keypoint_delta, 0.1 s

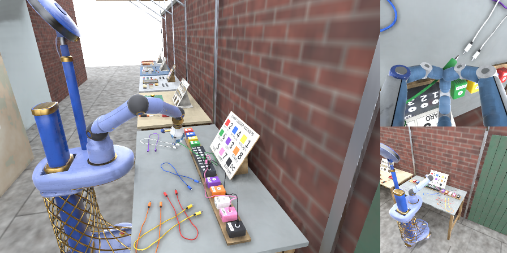R -104 664 1344, -11 92 36, 29 -32 90, 1, tips 0 -8 133, 6 3 130, -7 7 133. Base. Camera 1618, -1 38 92, 100 2 0

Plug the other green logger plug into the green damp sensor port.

R479473529547505481540509475t500510493i492495494m513490489 B500500500
